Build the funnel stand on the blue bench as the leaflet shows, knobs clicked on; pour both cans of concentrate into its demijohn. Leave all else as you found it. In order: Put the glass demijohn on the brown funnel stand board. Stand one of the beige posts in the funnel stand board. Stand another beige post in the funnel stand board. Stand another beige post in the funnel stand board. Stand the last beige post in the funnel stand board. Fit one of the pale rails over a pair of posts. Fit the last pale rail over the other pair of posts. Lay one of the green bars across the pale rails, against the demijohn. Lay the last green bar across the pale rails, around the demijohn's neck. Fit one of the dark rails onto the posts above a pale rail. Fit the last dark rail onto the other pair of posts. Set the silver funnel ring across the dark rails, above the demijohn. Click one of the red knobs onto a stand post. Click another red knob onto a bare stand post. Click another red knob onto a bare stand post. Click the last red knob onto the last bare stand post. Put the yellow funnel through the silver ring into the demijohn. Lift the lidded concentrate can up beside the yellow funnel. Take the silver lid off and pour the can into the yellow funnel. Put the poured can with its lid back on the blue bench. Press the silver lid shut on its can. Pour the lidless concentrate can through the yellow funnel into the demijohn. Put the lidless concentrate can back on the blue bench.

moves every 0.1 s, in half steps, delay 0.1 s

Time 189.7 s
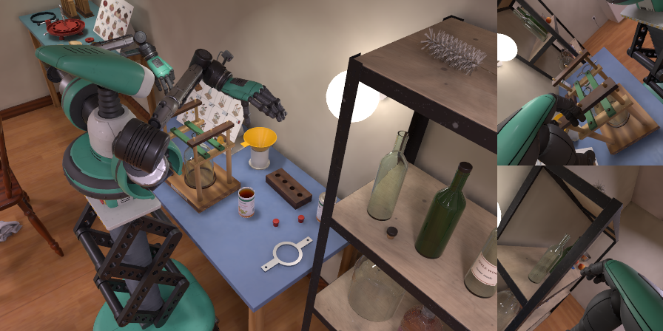C541 R515668491543588479579452461096t515488623i521606624m504606625r487607622l472604602e448644429 L416734634512599503431506572045t515483624i524423625m507423625r490460566l479460559e322697618

hold
L500500500
hold
hold
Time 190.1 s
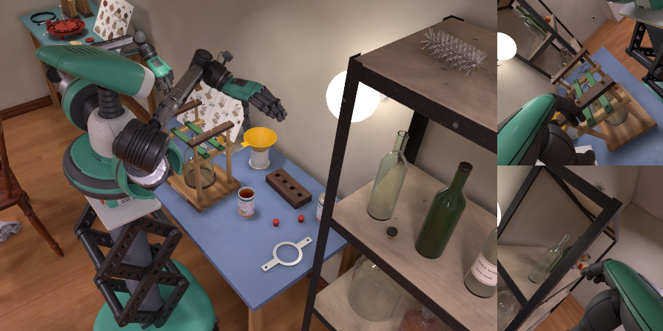C541 R516668491543588479579452461096t515488623i521606624m504606625r487607622l472604602e448644429 L416734634512599504431505572045t515483624i524423625m507423625r490460566l479460559e322697618

Ri499500500m500493500r500499500
Ri497500500m500467494r500480501l501492504
Ri495500500m501445473r501448487l503463506
Rm502450457r502438457l507439486
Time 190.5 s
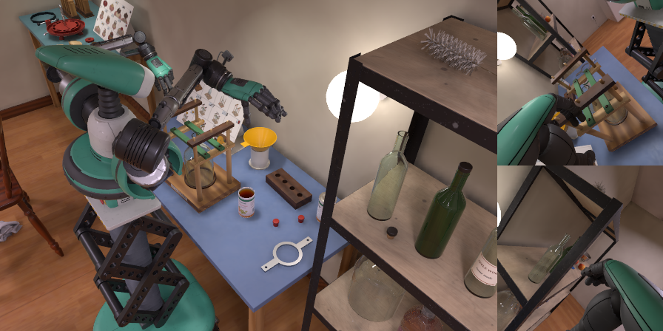C541 R515668491543588479579452461085t515488623i518605624m504570617r488580621l473590608e448644429 L416734634512599504431505572045t515483624i524423625m507423625r490460566l479460559e322697618

Ri497500500m502474462r502460447l506448460
Rm501492479l504475456
Rr501499488
Rm500500495r500500498
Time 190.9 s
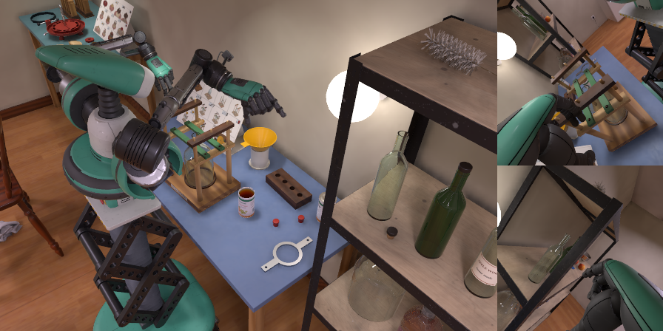C541 R515668491543588479579452461071t515488623i515605624m506543578r490540569l479538564e448644429 L416734634512599504431505572045t515483624i524423625m507423625r490460566l479460559e322697618

Rm500500496r500500498l501500498
R501502502503500500500r500500498l501500498
R506506505508498501500r500500498
R511514512514496502500r500500498l500500498e508506494
